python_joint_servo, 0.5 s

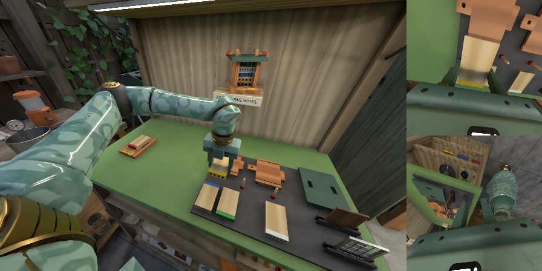R joints 115 78 -99 87 -96 111 -155, 462 -423 1038, 1 47 -88, -76 -57 -31, 31. L joints 112 43 -103 108 -113 99 45, 476 187 971, 1 -1 -100, 20 -98 1, 59. Torso joints 285. Base. Head 34 34. Camera 161 49 1339, 68 46 -57, 56 -83 0
right.servo_j([2.014, 1.353, -1.722, 1.522, -1.668, 1.938, -2.708])
right.gripper.move(0.031)
left.servo_j([1.950, 0.752, -1.791, 1.894, -1.980, 1.733, 0.785])
left.gripper.move(0.059)
torso.move(0.285)
base.move(0.000, 0.000, 0.000)
head.move(0.589, 0.602)

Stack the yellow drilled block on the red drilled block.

right.servo_j([2.014, 1.353, -1.722, 1.522, -1.669, 1.938, -2.709])
left.servo_j([2.012, 1.104, -1.888, 1.896, -2.020, 1.763, 0.414])
left.gripper.move(0.049)
